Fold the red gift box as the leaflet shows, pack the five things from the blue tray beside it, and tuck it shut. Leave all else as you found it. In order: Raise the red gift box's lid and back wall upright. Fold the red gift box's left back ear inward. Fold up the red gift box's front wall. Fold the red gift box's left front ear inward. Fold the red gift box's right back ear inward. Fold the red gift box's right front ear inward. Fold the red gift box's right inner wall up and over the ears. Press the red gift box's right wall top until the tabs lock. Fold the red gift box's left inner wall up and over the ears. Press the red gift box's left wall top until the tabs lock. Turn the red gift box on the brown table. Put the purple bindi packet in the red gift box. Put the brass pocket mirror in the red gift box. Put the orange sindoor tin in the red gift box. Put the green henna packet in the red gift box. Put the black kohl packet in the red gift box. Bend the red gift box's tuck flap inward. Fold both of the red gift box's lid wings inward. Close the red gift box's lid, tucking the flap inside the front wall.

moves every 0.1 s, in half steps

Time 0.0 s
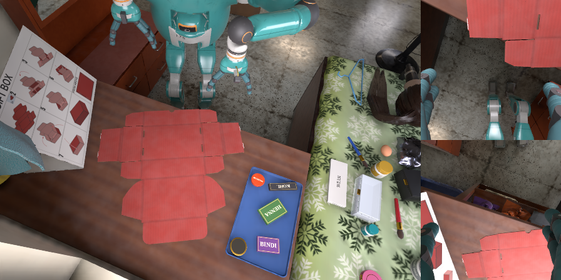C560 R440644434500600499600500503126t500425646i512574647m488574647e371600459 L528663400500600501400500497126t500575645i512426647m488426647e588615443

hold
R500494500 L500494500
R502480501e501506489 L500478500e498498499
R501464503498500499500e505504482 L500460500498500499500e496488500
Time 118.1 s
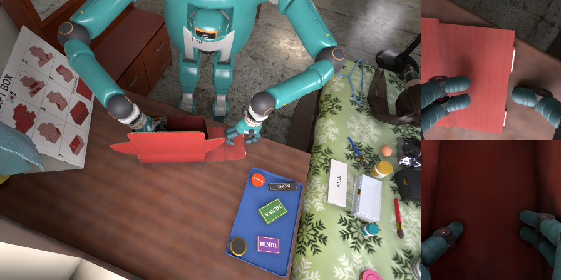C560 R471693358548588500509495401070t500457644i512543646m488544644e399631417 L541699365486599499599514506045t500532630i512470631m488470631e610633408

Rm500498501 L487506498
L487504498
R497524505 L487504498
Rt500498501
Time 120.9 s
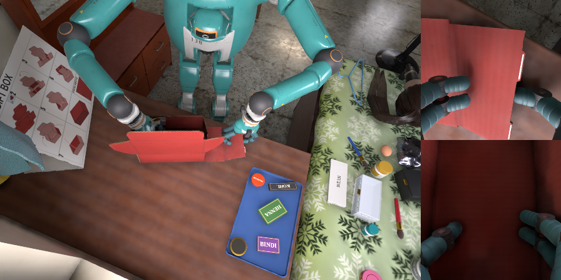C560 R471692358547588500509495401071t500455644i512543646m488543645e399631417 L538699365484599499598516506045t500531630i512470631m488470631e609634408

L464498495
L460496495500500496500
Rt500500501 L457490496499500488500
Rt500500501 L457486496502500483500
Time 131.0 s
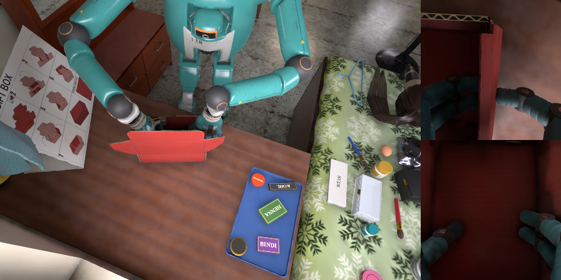C560 R471692358547588500510494401070t500457644i512543646m488543645e399631417 L507694365487599499599513506012t500513626i512483630m488483630e582635398

Rt500501500 Lt500493497i500511495m500511495
Lt500492497i500511495m500511495
Li500512495m500512495
L504502497501498503500t500491496i500512494
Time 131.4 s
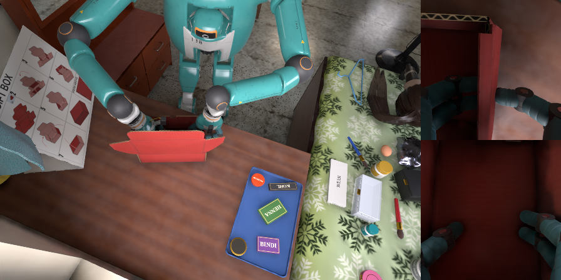C560 R471692358547588500510494401070t500456644i512543646m488543645e399631417 L507694365487599499599513506011t500512626i512484631m488484630e582635398

Lm500512494
hold
Rm500495501 L502502496500500500500t500490495i500513493m500513493
R498518508
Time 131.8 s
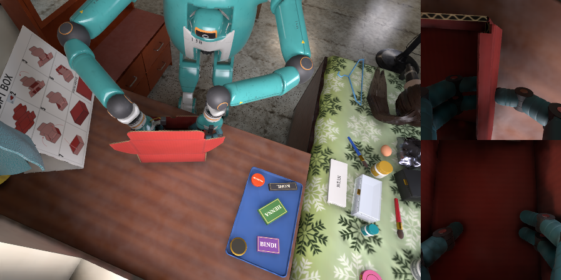C560 R471692358547588500510494401070t500457644i512543646m488543645e399631417 L507694365486599499599514506010t500512626i512485631m488484631e582635398

R497496505
R497466505507498499500t500498501i500502501m500497502 Lt500489494i500514492m500514492
R500430500504496493500t500497501m500498502
R503414499502496483500t500497501m500503501 Lt500487493i500515492m500515492
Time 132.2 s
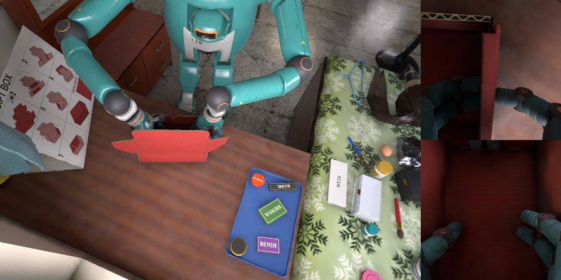C560 R471685358549587502511496401070t500455645i512545646m488541647e398628417 L508694364487599499599513506009t500512626i512486630m488486630e582635398

R511424501502496465500m500504500
R521444504502496447500t500495500i500504500m500508499 Lt500486492i500515491m500515491
R534464504501496440500t500495500
R549482505502498438500e510564521 L499502502
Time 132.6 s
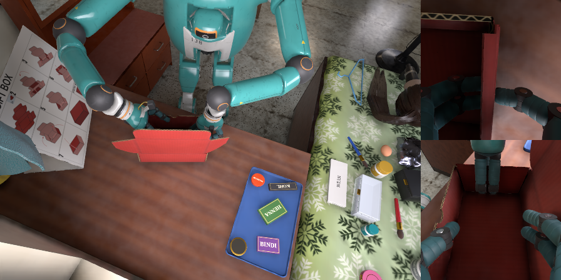C560 R476671359575566505513493401080t500451645i512548646m488547647e395632421 L507694364486599499599514506008t500511627i512487631m488486630e582635398

R567504505503498437500e529582517
R580520505503500441500t500498500i500503500m500503500
R591526506502500456500i500502500
R591522506501500471500
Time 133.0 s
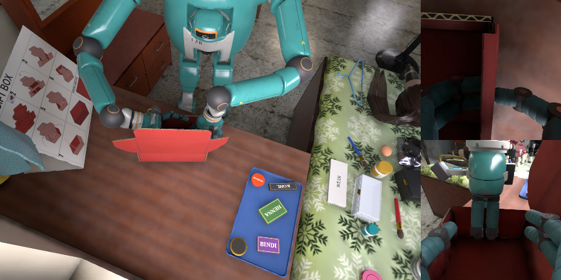C560 R492672360595530506510490401085t500448645i512550646m488551647e404649423 L507694364486599499599514506007t500511627i512487631m488487630e582635398

R579516504
R556512504500500496500
R529506501
hold
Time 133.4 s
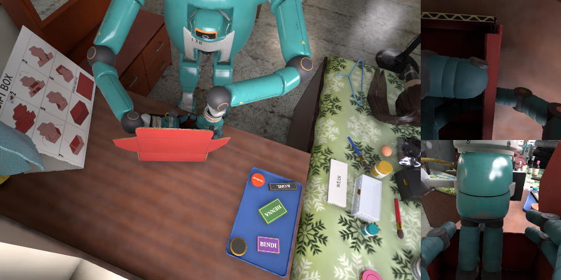C560 R505674361597524507509489401086t500448645i512551646m488551647e412654422 L508694364486599499599514506007t500511627i512487631m488487630e582635398

hold
R510504503 L498502499500500491500
R517504502 L498502499502500483500
R515504501 L497502501502500487500
